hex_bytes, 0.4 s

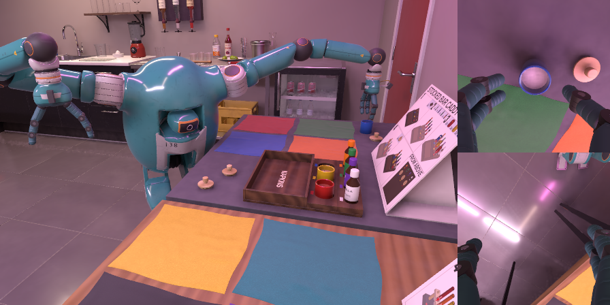R -471 293 857, 0 100 0, 93 0 37, 126, tips 0 -75 146, 12 74 147, -12 74 147. L 592 398 1364, 0 100 0, -6 0 -100, 71, tips 0 45 145, 12 -44 146, -12 -43 147. Base. Camera 485, -1 38 92, 100 2 0

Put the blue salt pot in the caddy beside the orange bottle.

8008008008008008000008008008008008008008008008007F18158D18008008007D08007C980080083780180082B800800800800
